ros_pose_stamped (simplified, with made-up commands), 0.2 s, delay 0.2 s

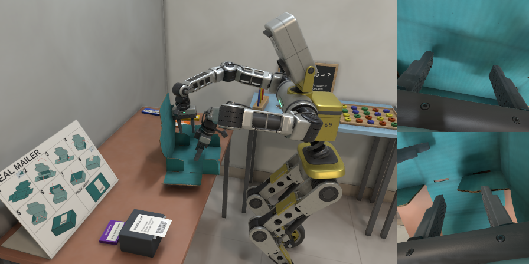R 526 -74 846, -13 0 -99, 99 -1 -13, 50. L 467 42 790, 35 0 -94, 0 100 0, 80. Base. Camera 360 1294 1565, 7 -88 -47, -100 -8 0
right_pose: {position: {x: 0.5255, y: -0.0744, z: 0.8464}, orientation: {x: -0.709, y: -0.702, z: 0.045, w: 0.047}}
right_gripper: {position: 0.0503}
left_pose: {position: {x: 0.4669, y: 0.0418, z: 0.7899}, orientation: {x: -0.002, y: 0.984, z: 0.000, w: 0.175}}
left_gripper: {position: 0.0798}
base: {forward: 0.0000, left: 0.0000, turn_left: 0.000}

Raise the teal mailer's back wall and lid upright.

right_pose: {position: {x: 0.5206, y: -0.0741, z: 0.8303}, orientation: {x: -0.706, y: -0.703, z: 0.063, w: 0.063}}
right_gripper: {position: 0.0502}
left_pose: {position: {x: 0.3787, y: 0.0322, z: 0.7977}, orientation: {x: -0.003, y: 0.985, z: 0.001, w: 0.174}}
